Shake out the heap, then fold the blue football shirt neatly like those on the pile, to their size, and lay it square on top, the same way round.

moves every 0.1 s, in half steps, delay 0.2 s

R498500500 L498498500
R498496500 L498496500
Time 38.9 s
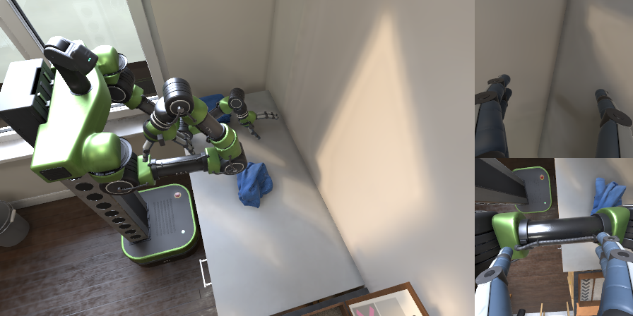C556 R445672367500600500596500526126t500425646i512574647m488574647e494695380 L537754466584554501448581475126t500575645i512426647m488426647e430761467

R498490500e500494500 L498488500e502490500
R496478500e500482500 L498478500e500478500
R496468500e500472502 L498466500e500466500
R496456500e500462502 L498456500e500456500
R496446502e500452502 L498446500e502450500
R498436502e500442502 L498436500e506444501
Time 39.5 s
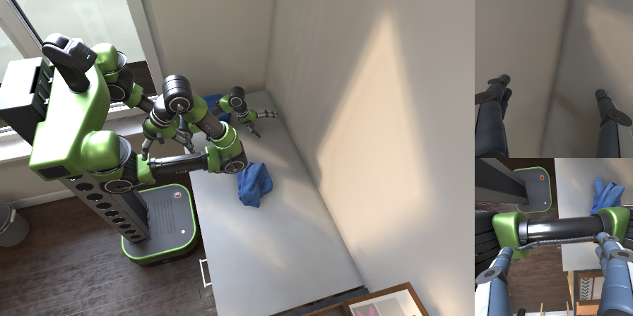C556 R445668367500600500596500526126t500425646i512574647m488574647e494690380 L537750466584554501448581475126t500575645i512426647m488426647e430756467

R498438500e500442500 L498436500e506444501
R498442500e500448500 L498442500e504446500
R496448500e500452500 L498446500e502448500
R496448500e500452500 L498448500e502448500
R496450500e500454500 L498450502e500448500
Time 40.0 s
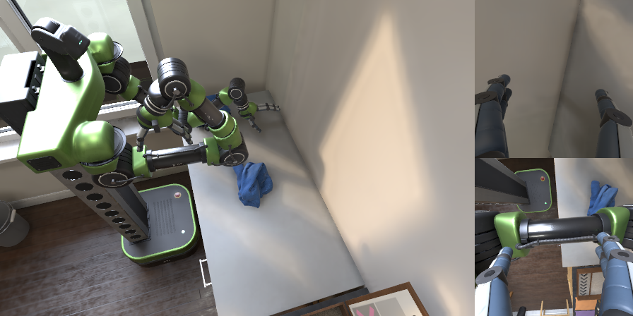C556 R445655367500600500596500526126t500425646i512574647m488574647e494677380 L537738466584554501448581475126t500575645i512426647m488426647e430745467

R498448500e500454500 L498448502e500448500
R498446500e500452500 L496446500e502446500
R498448500e500452500 L496446500e502448500
R496450500e500454500 L498448500e502448500
R496448500e500454502 L498448500e502448500
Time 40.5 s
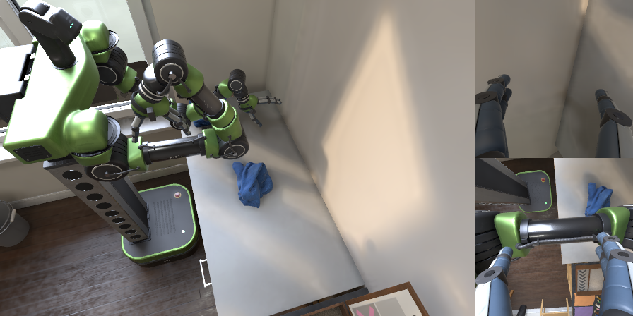C556 R445644367500600500596500526126t500425646i512574647m488574647e494666380 L537727466584554501448581475126t500575645i512426647m488426647e430733467

R496450502e500454502 L498448500e502448500
R498450502e500456502 L498450500e500450500
R498450502e500456500 L498448500e502450500
R498450500e500456500 L498450500e500450500
R496450500e500454500 L498450500e500448500
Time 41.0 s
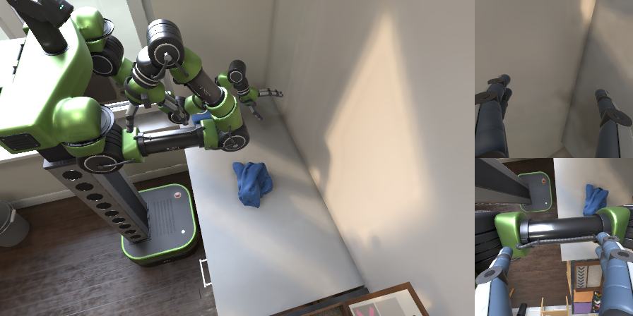C556 R445634367500600500596500526126t500425646i512574647m488574647e494657380 L537717466584554501448581475126t500575645i512426647m488426647e430725467

R496448500e500452500 L498448500e500446500
R496446500e500452500 L496446502e502446500
R496446500e500452500 L496446502e502448500
R498450500e500456500 L496448502e502450500
R498452500e500458500 L498450500e502450500
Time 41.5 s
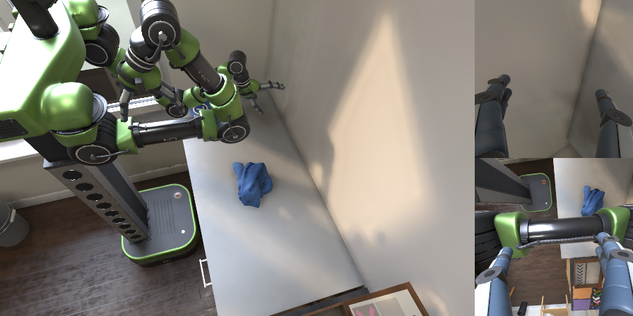C556 R445622367500600500596500526126t500425646i512574647m488574647e494644380 L537705466584554501448581475126t500575645i512426647m488426647e430711467

R498452500e500458500 L498450500e502450500
R496456500e498460500 L498454500e500450500
R496462500e498468500 L498462500e496454500
R496474502 L498474500e496466500
R496484502
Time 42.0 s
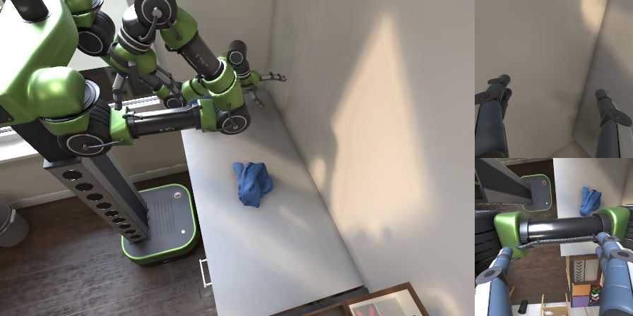C556 R445612367500600500596500526126t500425646i512574647m488574647e494634380 L537694466584554501448581475126t500575645i512426647m488426647e430701467

hold
R498496500 L498496500
hold
hold
hold
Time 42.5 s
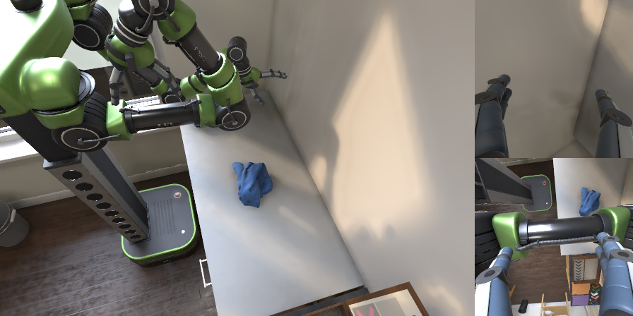C556 R445610367500600500596500526126t500425646i512574647m488574647e494633380 L537692466584554501448581475126t500575645i512426647m488426647e429699467

L479506512492490501500
L462516523484480503500
L451524532478472504500
L447526534477470506500
L447526536477468506500
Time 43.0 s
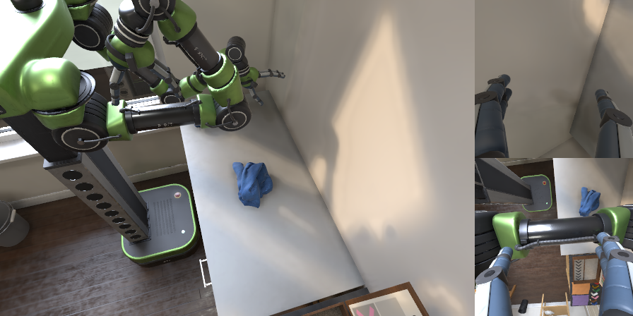C556 R445610367500600500596500526126t500425646i512574647m488574647e494633380 L533694469583555504449579466126t500575645i512426647m488426647e426702468

L445526533477470506500
L445526533475470506500
L445524533475470508500
L445524533475470508500
L445522535477470508500
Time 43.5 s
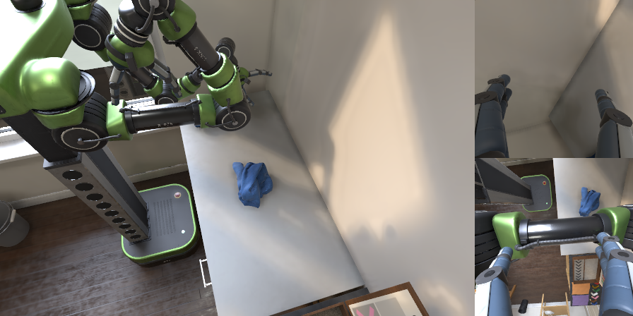C556 R445610367500600500596500526126t500425646i512574647m488574647e494633380 L522700476579561512456569442126t500575645i512426647m488426647e416707470

L447522536477470508500
L447524534477470508500
L447526534477470506500
L447526534477470506500
L445526533475468506500
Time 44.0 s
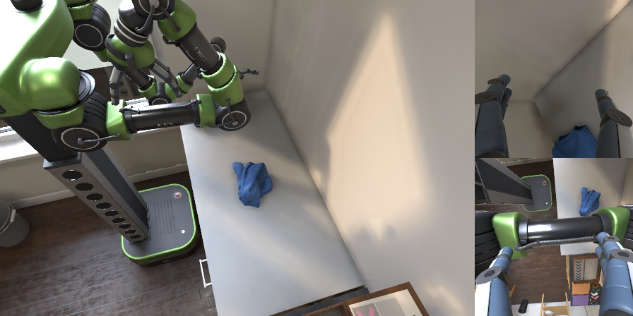C556 R445610367500600500596500526126t500425646i512574647m488574647e494633380 L511705483572567518467556424126t500575645i512426647m488426647e410710472

L447524534475468508500
L447524534477470506500
L447526534477470506500
L447526534477470506500
L447526534477470508500
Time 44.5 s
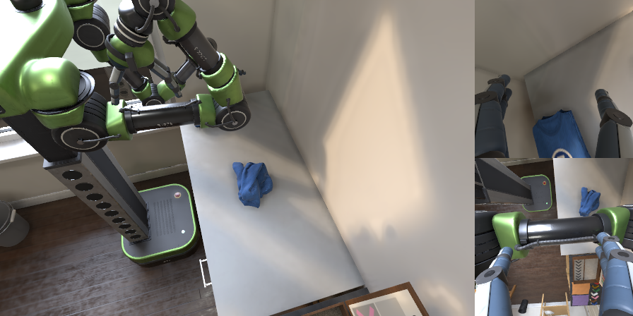C556 R445610368500600500596500526126t500425646i512574647m488574647e494633380 L499712491563575521486538409126t500575645i512426647m488426647e398714473

L447524536477470508500
L447524536477470506500
L447524536477468506500
L447526534475468506500
L447526534475470508500
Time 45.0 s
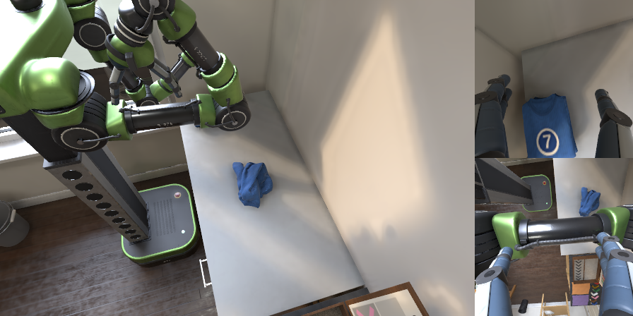C556 R445610368500600500596500526126t500425646i512574647m488574647e494633380 L489717498555581521504523403126t500575645i512426647m488426647e392715473

L447526534477470506500
L447526536477470506500
L449524532479470506500
L464516523486480505500
hold
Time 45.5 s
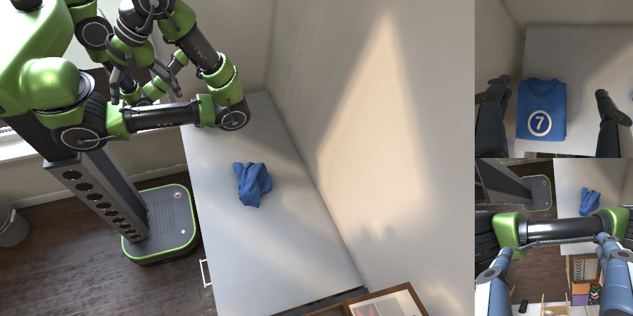C556 R445610368500600500596500526126t500425646i512574647m488574647e494633380 L476724507546587517528504404126t500575645i512426647m488426647e383717471

L494500503498496502500
hold
L498498498
hold
B500497500
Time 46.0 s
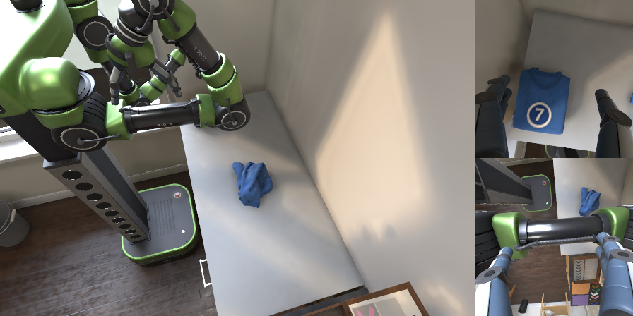C556 R445610368500600500596500526126t500425646i512574647m488574647e494633380 L473725509543589516535500406126t500575645i512426647m488426647e382717471

B500489500
B500476500
B500464500
B500454499
B500447499
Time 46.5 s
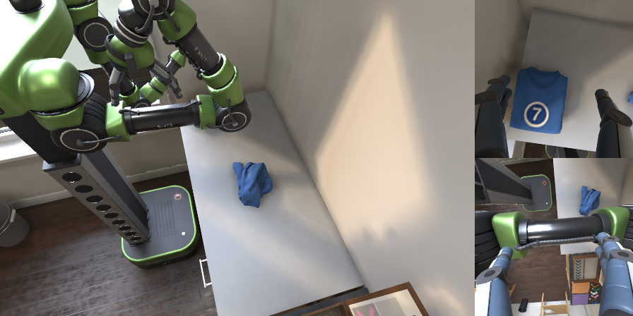C556 R446609363500600499596500526126t500425646i512574647m488574647e496633370 L474726504543589515535499406126t500575645i512426647m488426647e385717461

B500441500
B500439500
B500440500
B500443499
B500449499
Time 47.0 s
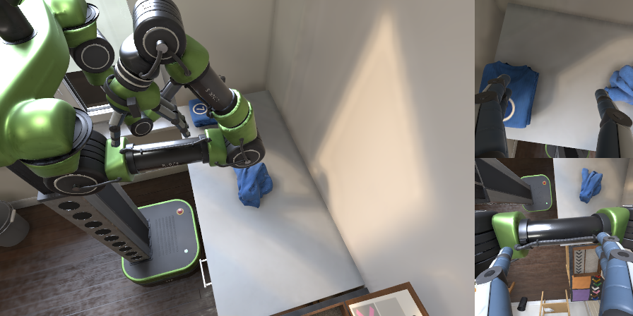C556 R454610334500600500597500526126t500425646i512574647m488574647e503633346 L482725475543589516535500406126t500575645i512426647m488426647e391717437

B500457500
B500467500
B500478500
B500490500
hold
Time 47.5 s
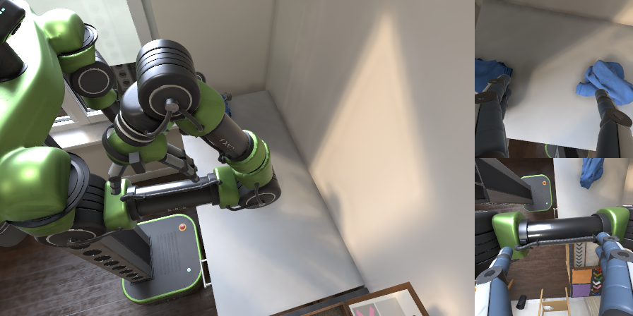C556 R462610306500600501597500526126t500425646i512574647m488574647e510633320 L489725448543589516534501406126t500575645i512426647m488426647e399717410

hold
hold
hold
hold
hold
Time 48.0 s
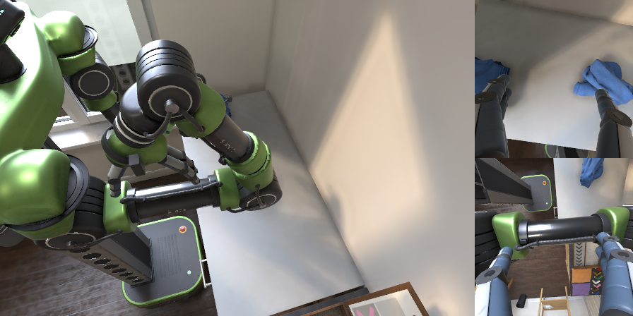C556 R461609308500600500597500526126t500425646i512574647m488574647e510633319 L489725449543589516535500406126t500575645i512426647m488426647e399717410

hold
hold
hold
L501508492498494502500t500498501i500502501m500502501
L504516482496486504500t500492503i500506502m500506502
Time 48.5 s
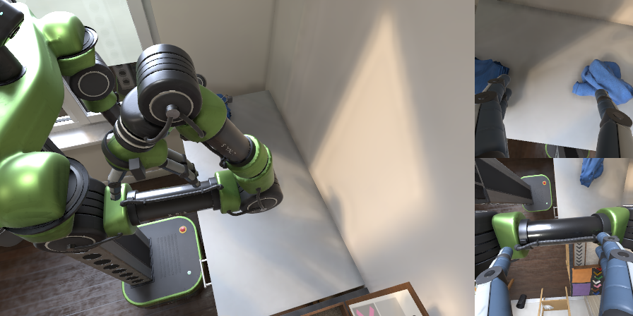C556 R462610306500600500597500526126t500425646i512574647m488574647e510633319 L489725448543589516534500406126t500575645i512426647m488426647e399717410

L504522474494482505500t500495500i500505500m500505500
L504524472491480507500
L504524472491482507500t500499498i500502499m500502499
L504524474492482505500t500497499i500503499m500503499
L504524474494480505500t500496500i500504500m500504500
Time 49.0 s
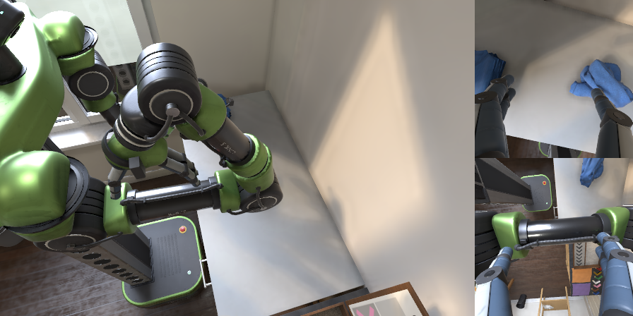C556 R461610307500600500597500526126t500425646i512574647m488574647e510633319 L490729444538591516543498410120t500569646i512432647m488432647e397717408

L504524474494480505500t500495500i500504500m500504500
L506524472493480507500t500495500i500504500m500504500
L506524474494482505500t500496500i500504500m500504500
L506524474492482505500t500496500i500504500m500504500
L504524474492480505500t500496500i500504500m500504500
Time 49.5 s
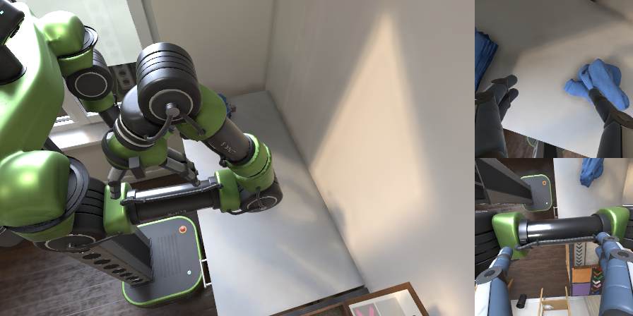C556 R461610307500600500597500526126t500425646i512574647m488574647e510633319 L492735438530594516557496418108t500563646i512438647m488438647e395717406

L504524474491480507500t500496500i500504500m500504500
L504524474493480507500t500496500i500504500m500504500
L506524474494482505500t500496500i500504500m500504500
L506526474494482505500t500496500i500504500m500504500
L504526474492480505500t500496500i500505500m500505500
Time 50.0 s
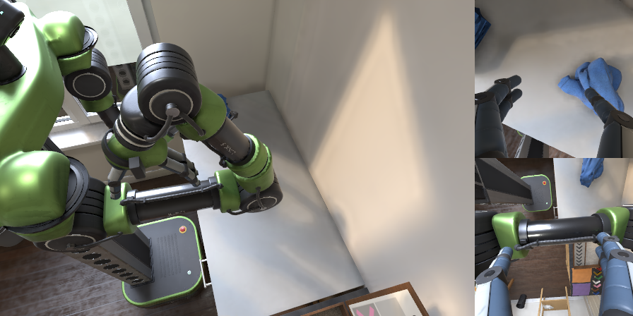C556 R461610307500600500597500526126t500425646i512574647m488574647e510633319 L493740433523596515569495428096t500557646i512443647m488443647e394717405

L504524474492480505500t500496500i500508500m500508500
L504524474492480505500t500496500i500505500m500505500
L506524474494482505500t500496500i500505500m500505500
L506524474493482507500t500496500i500505500m500505500
L506524474493480507500t500492500i500505500m500505500
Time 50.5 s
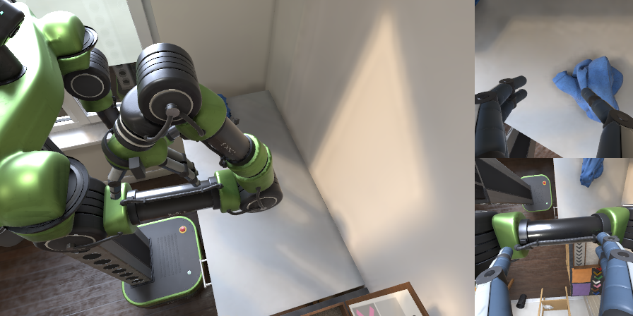C556 R461610307500600500597500526126t500425646i512574647m488574647e510633319 L494746427516598512579494439082t500551646i512451647m488451647e393717404

L504524474491480507500t500495500i500505500m500505500
L504524474492480505500t500495500i500505500m500505500
L504524474492480505500t500495500i500505500m500505500
L506524474494482505500t500495500i500505500m500505500
L506524476494482505500t500495500i500505500m500505500
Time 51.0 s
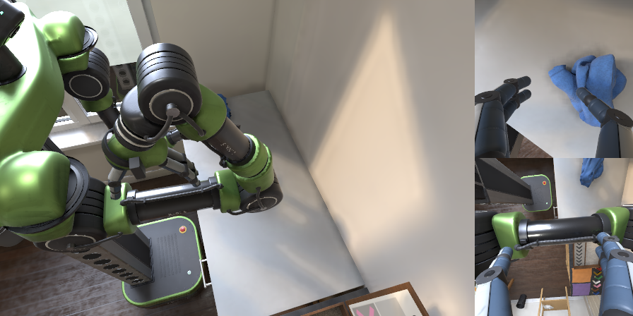C556 R462610307500600500597500526126t500425646i512574647m488574647e510633319 L496751422510599509587496450069t500544646i512458647m488458647e394717404

L504524474494482505500t500495500i500505500m500505500
L504524474492480505500t500495500i500505500m500505500
L504526474491480507500t500495500i500505500m500505500
L506524474491480507500t500495500i500505500m500505500
L504524478494482505500t500495500i500505500m500505500
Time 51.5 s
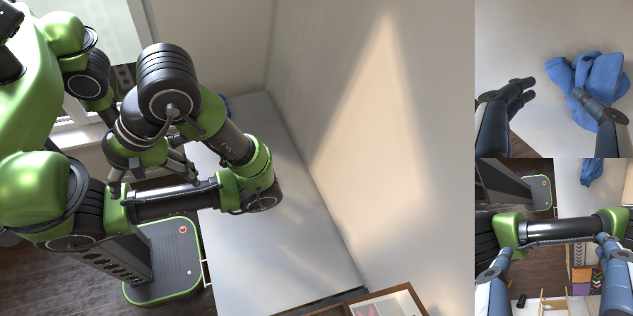C556 R462610306500600500597500526126t500425646i512574647m488574647e510633319 L497758416504600504594498465053t500536646i512465647m488465647e395717404

L503514484496488504500t500497500i500502500m500502500
L501508492t500490498i500507499m500507499
Lt500496499i500503499m500503499
Lt500491498i500508499m500508499
Lt500503501i500499501m500499501
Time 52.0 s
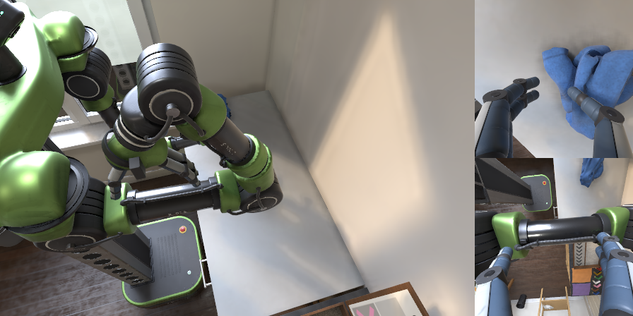C556 R462610306500600500597500526126t500425646i512574647m488574647e510633319 L498761413500600500597500474041t500529645i512471647m488471647e396717404

Li500498501m500498501
hold
hold
L496498500
hold
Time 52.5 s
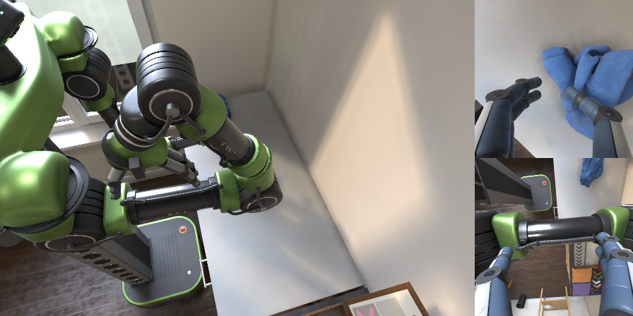C556 R462610306500600500597500526126t500425646i512574647m488574647e510633319 L498762412500600500597500474039t500528646i512472647m488472647e396717404

hold
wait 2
L498502500
L498508500
L500512500
L500512498
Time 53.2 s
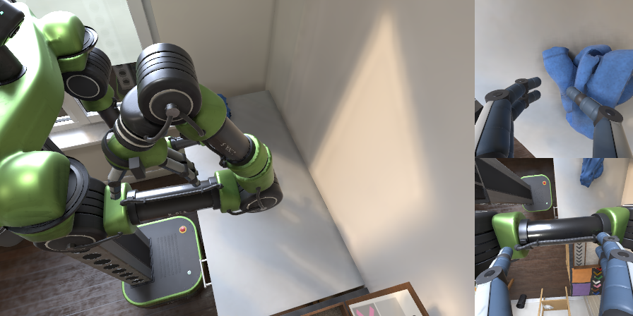C556 R462610306500600500597500526126t500425646i512574647m488574647e510633319 L498762412500600500597500474039t500529646i512472647m488472647e396717404

L500512498
L498512500
L498514500
L500514500
L500514500
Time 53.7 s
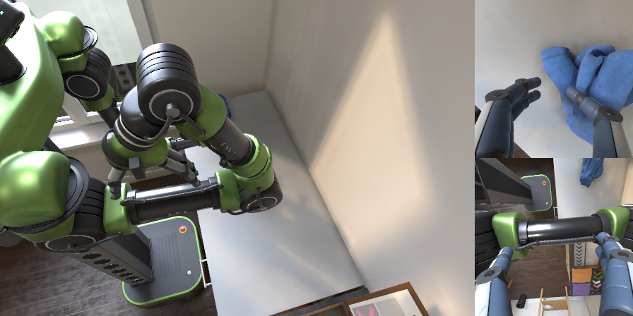C556 R462610306500600500597500526126t500425646i512574647m488574647e510633319 L498765412500600500597500474039t500529646i512472647m488472647e396717404

L500512500
L500512500
L500512500
L500514500
L498514500
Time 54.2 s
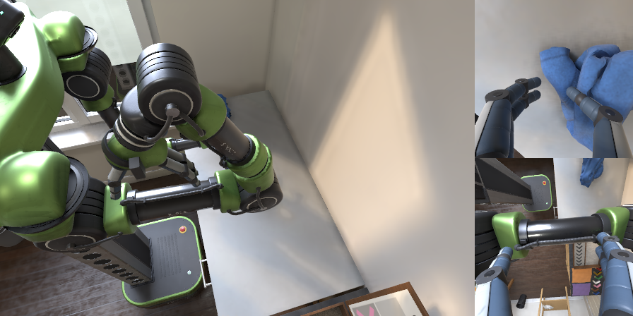C556 R462610306500600500597500526126t500425646i512574647m488574647e510633319 L499768412500600500597500474039t500529646i512472647m488472647e396717404

L498514500
L498512498
L500512498
L500512500
L500512500
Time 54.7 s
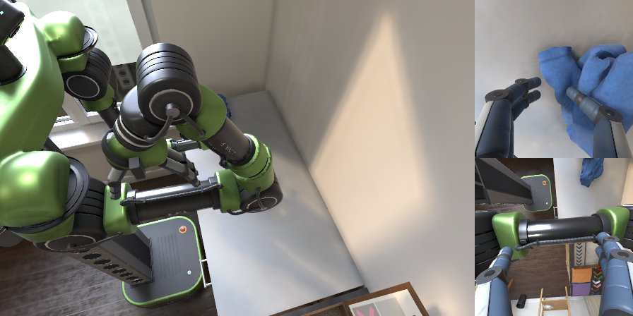C556 R461610306500600500597500526126t500425646i512574647m488574647e510633319 L499771412500600500597500474039t500529646i512472647m488472647e396717404

L498512500
L498512500t500501500
L498512500
L498512500
L498512500
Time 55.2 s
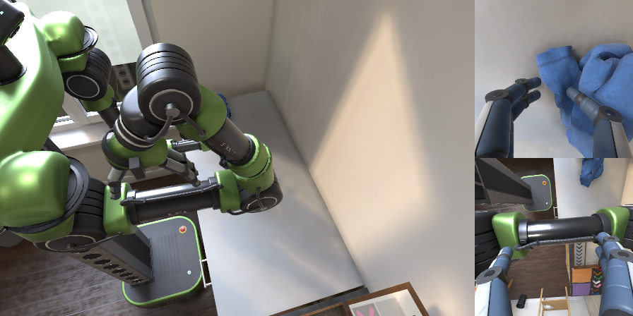C556 R462610306500600500597500526126t500425646i512574647m488574647e510633319 L499774412500600500597500474040t500529646i512472647m488472647e396717404

L498512500
L498514500
L498498500
hold
hold
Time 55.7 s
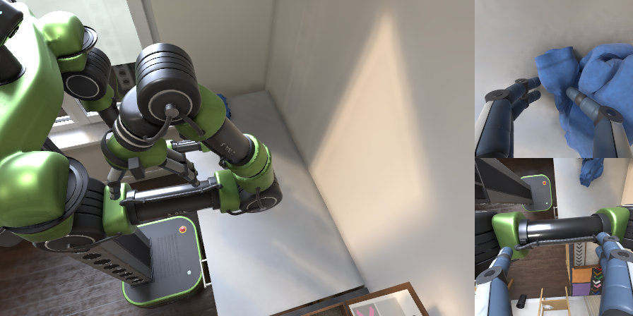C556 R461610306500600500597500526126t500425646i512574647m488574647e510633319 L499775412501600500597499474039t500528645i512472647m488472647e396717404

hold
hold
Lt500502501
hold
Lt500501500i500501500m500501500
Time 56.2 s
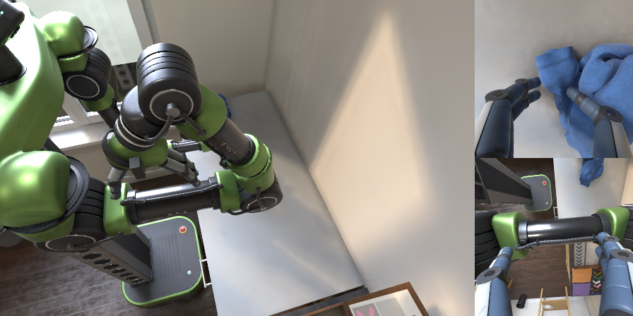C556 R461610306500600500597500526126t500425646i512574647m488574647e510633319 L499775412500600500597500474039t500529645i512472647m488472647e396717404

Lt500496499i500504499m500504499
Lt500496500i500504500m500504500
Lt500496499i500503499m500503499
Lt500488497i500509498m500509498
Lt500480493i500515495m500515495
Lt500481493i500515495m500515495
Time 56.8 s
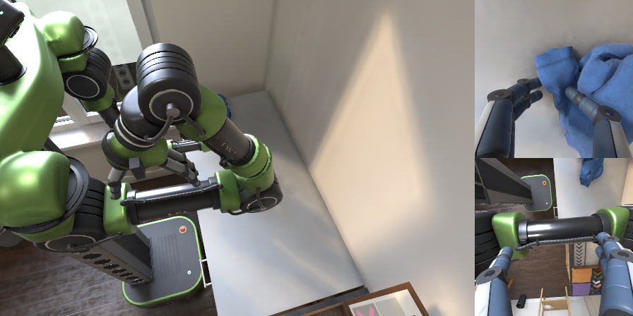C556 R462610306500600500597500526126t500425646i512574647m488574647e510633319 L499775412500600500597500474032t500525645i512476646m488476646e396717404

Lt500487495i500512497m500512497
Lt500495499
Lt500498501i500503500m500503500
Lt500497501i500504500m500503500
hold
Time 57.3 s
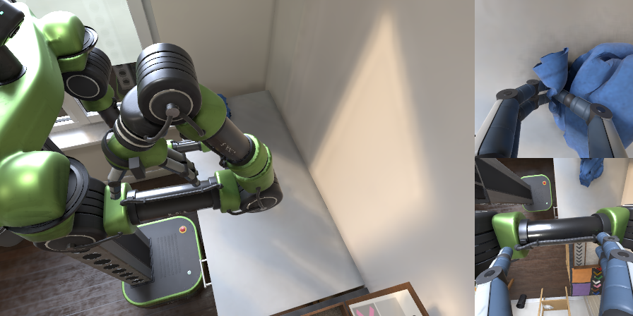C556 R462610306500600500597500526126t500425646i512574647m488574647e510633319 L499775412500600500597500474000t500507640i512490643m488491643e396717404

Lt500494499i500507499m500506499
Lt500492497i500509497m500508498
Lt500490496i500511496m500510497
Lt500488494i500512495m500511496
Li500512495m500511495
Lt500487494i500512495m500511495
hold
hold
Li500513494m500512495
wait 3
L498476500
L498450500
L498432500
L498428500
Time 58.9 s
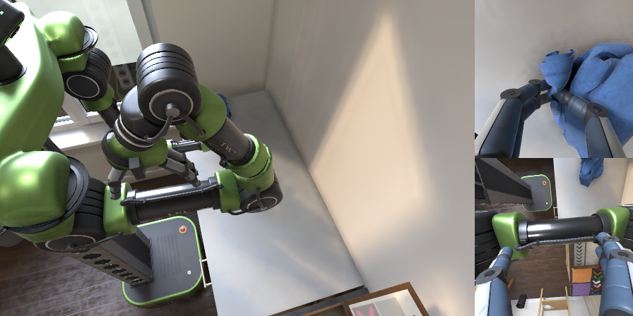C556 R462610306500600500597500526126t500425646i512574647m488574647e510633319 L499773412500600500597500474000t500506642i512492645m488493644e396717404

L498428500
L498426500
L500424500
L502422500500498500500
L504416498501498494500
